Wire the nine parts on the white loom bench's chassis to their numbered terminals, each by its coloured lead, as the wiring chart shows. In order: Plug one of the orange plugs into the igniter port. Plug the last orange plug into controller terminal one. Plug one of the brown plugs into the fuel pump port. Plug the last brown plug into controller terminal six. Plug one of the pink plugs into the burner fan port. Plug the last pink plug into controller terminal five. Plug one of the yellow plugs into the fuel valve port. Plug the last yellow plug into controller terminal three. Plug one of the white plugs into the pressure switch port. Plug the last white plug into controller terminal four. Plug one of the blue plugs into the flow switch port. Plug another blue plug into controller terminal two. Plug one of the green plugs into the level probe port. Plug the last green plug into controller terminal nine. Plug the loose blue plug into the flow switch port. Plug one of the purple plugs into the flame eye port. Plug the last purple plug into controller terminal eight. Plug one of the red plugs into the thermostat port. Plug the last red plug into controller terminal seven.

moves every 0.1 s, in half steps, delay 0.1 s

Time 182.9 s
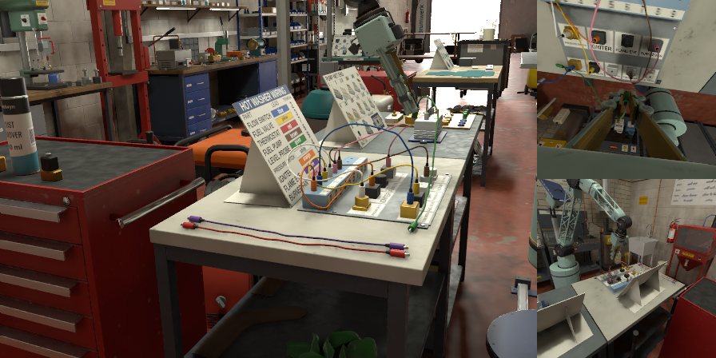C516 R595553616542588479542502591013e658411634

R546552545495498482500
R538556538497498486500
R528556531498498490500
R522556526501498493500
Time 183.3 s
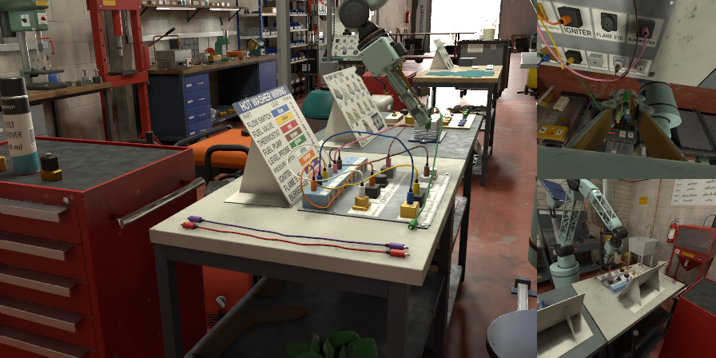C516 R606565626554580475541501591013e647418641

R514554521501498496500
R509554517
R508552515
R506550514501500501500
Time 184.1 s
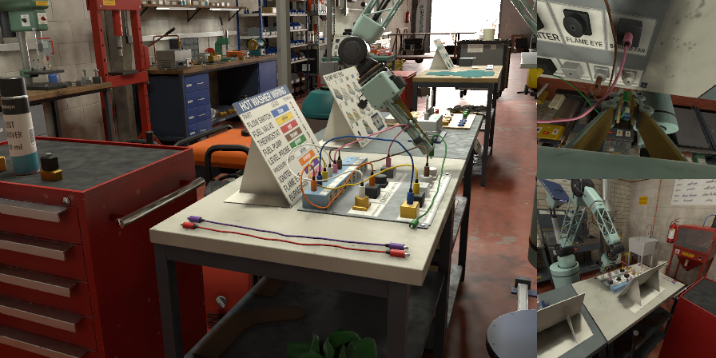C516 R610585633557578474541500591013e635426646

hold
R500500500
hold
hold
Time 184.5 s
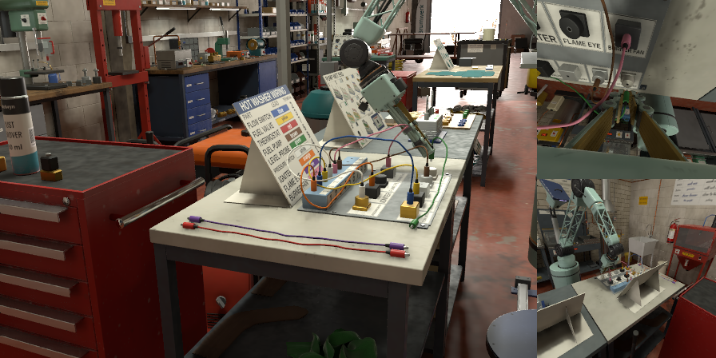C516 R610586633556579475541500591013e635426645

hold
R500510500
R500518500499500501500
R500522500
R500518500
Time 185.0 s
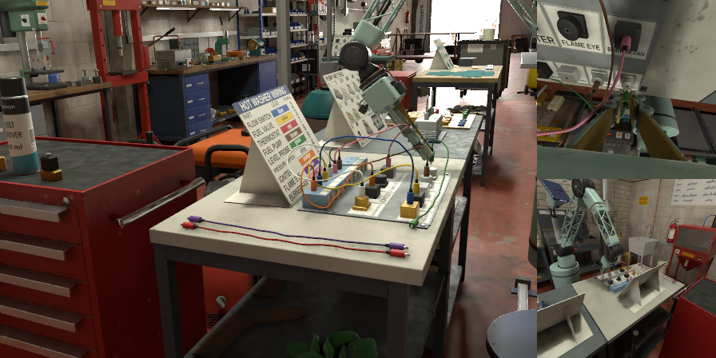C516 R610589633556579475541501591013e633428646

R500514500500500500500
R500512500
R500514500
R500516500
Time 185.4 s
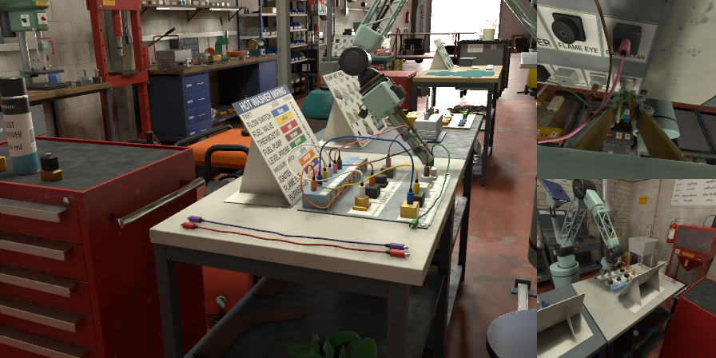C516 R610592633557578474541501591013e631429646

R500518500
R500520500
hold
hold
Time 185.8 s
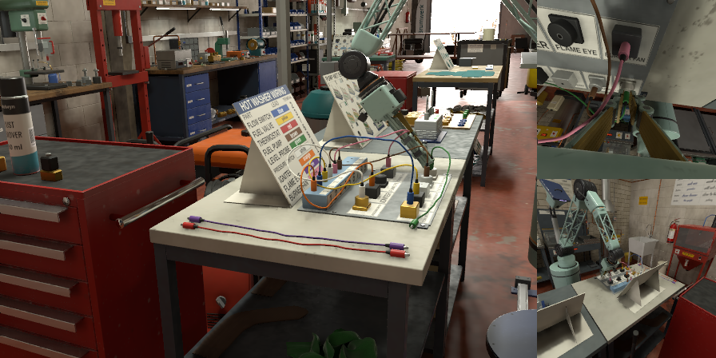C516 R610594633557578474541501591013e629431647

R500510500
hold
hold
R500508500
R500504500
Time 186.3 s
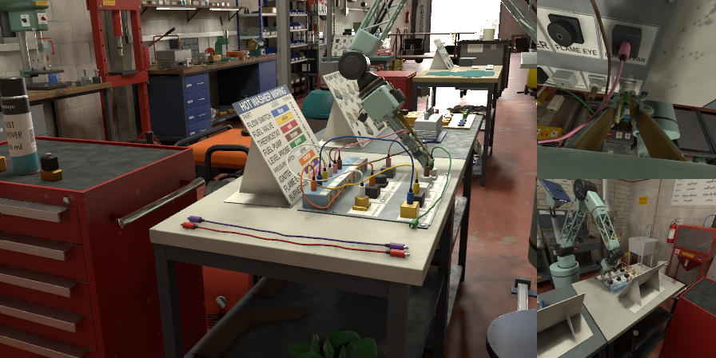C516 R610594633557578474541501591013e629431647

R500498500
hold
hold
hold
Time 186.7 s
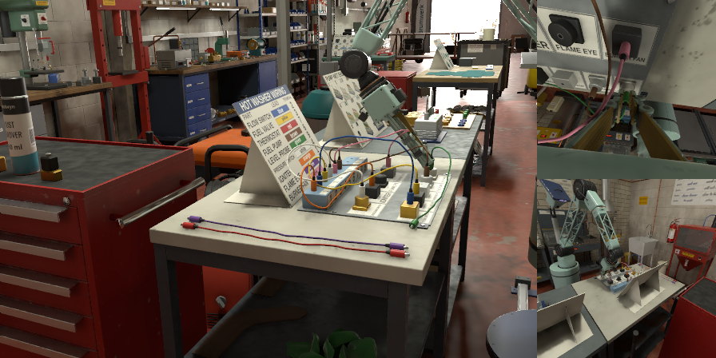C516 R610593633556579475541501591013e630430646

hold
R500498500500500500512
R500500500
hold
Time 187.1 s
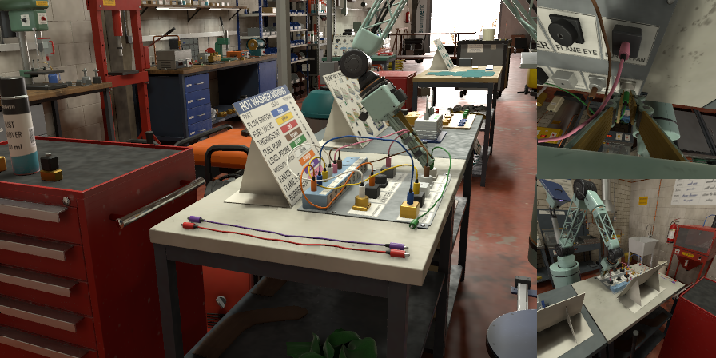C516 R610593633556579475541501591016e630430646

hold
hold
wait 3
R494486503
R486464506
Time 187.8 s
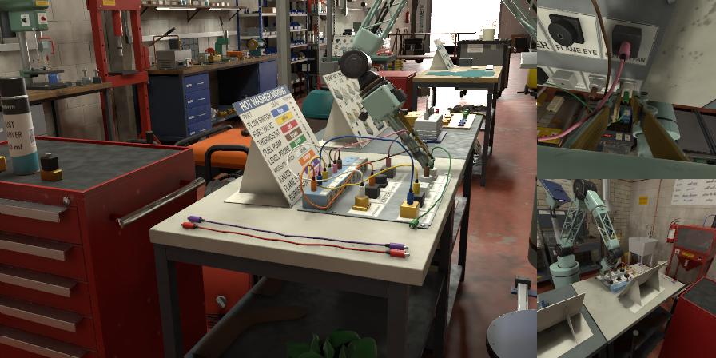C516 R610593633556579475541501591026e630430646

R476442511
R469426513
R467416513499502499500
R465412509499506499500
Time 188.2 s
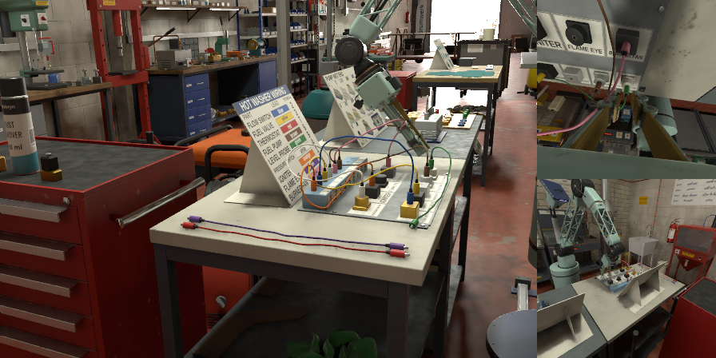C516 R606582635556579475541501591026e635426646

R465412503497512497500
R463414496496518496500
R461416486494524495500
R459418473493530496500
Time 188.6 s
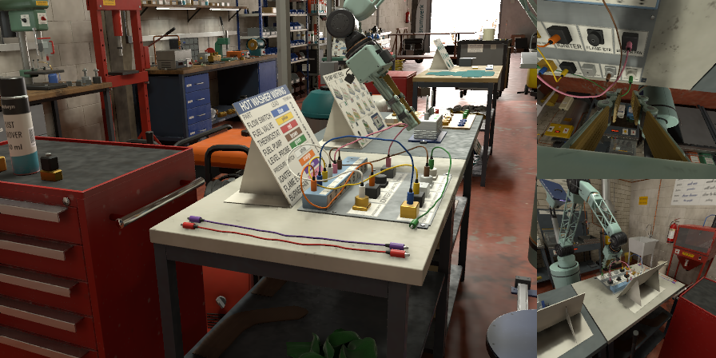C516 R597562635553579468550502587026e644420648

R461424459493532496500
R462430446491534495500
R466444436490534496500
R472460436491530498500
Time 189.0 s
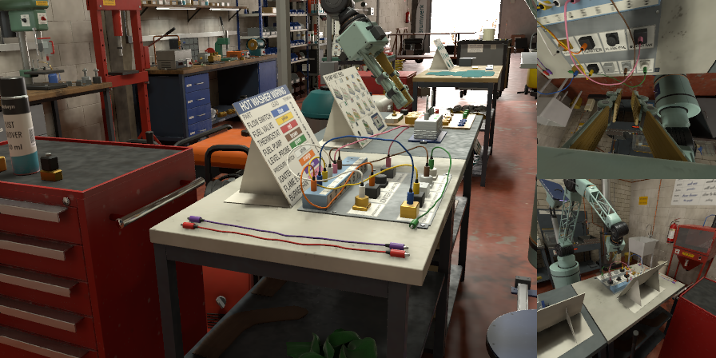C516 R590548628547577457566503576026e648417648

R479474443491524498500
R484484455493518499500
R490490472493514499500
R497494486
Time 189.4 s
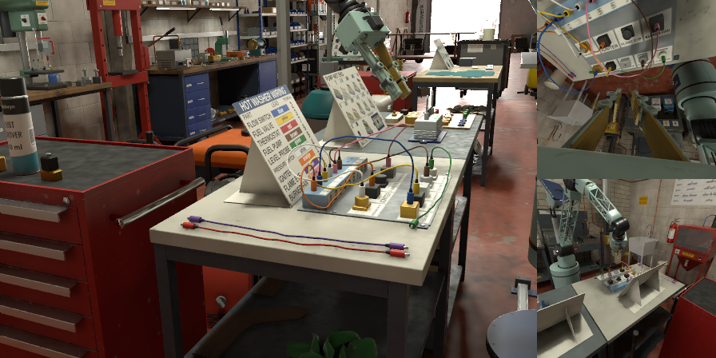C516 R585541616540575447577504564026e651416646

R497500494497504500500
hold
hold
hold
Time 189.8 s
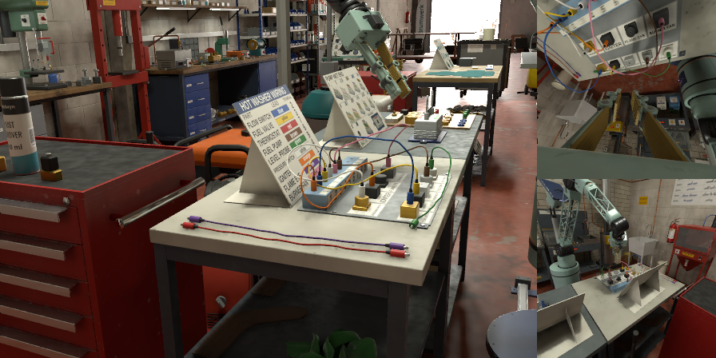C516 R585541614538574444579505561026e652415646

hold
R499504477
R496508451
R494514427500504500500
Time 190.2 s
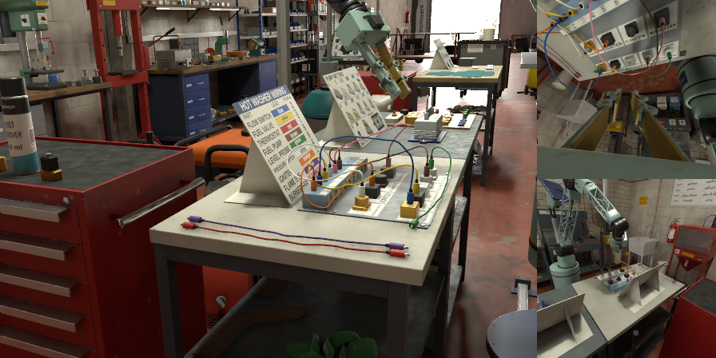C516 R585541611538574444579505560026e651415644

R495516417500510500500
R495516411500518500500
R495516408500524500500
R493518410500528500500
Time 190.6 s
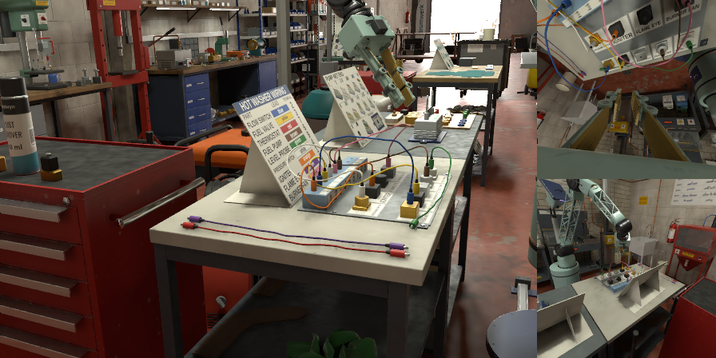C516 R583545593535574442584503554026e652415637

R493522410500528500500
R493522413499528501500
R493524415499528501500
R495526417499528501500
